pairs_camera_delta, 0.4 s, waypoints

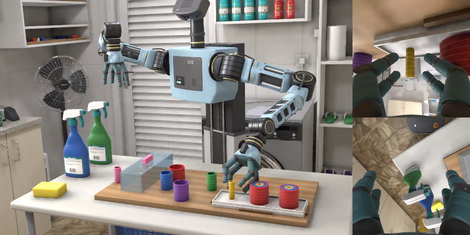R -259 -152 1934, 4 98 21, 61 14 -78, 112, tips 19 -66 131, 19 66 131, -19 66 131, -19 -66 131. L 187 209 1419, -45 80 -40, 75 10 -65, 41, tips 18 29 131, 19 -29 131, -19 -28 131, -19 28 131. Base. Camera 1414, -4 -98 -21

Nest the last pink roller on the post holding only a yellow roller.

R: position x=+0 y=+0 z=+1 rotation rx=-0.1 ry=+0.0 rz=+0.0 | L: position x=-5 y=-51 z=-13 rotation rx=+6.6 ry=+0.8 rz=-5.5 grip=-1 thumb thumb_x=+0 thumb_y=+0 thumb_z=+0 index index_x=+0 index_y=+1 index_z=+0 middle middle_x=+0 middle_y=+0 middle_z=+0 ring ring_x=+0 ring_y=-1 ring_z=+0
